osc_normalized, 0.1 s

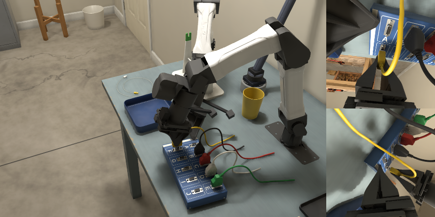R 369 182 45, 64 54 -54, 8 65 75, 0. L 443 202 70, 40 -4 -91, 11 99 0, 14. Camera 737 820 767, -29 -72 -63, -92 40 -2

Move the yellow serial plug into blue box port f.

[0.000, 0.000, 0.000, 0.000, 0.000, 0.000, 1.00, -0.004, 0.002, -0.010, 0.002, 0.002, 0.001, 0.89]
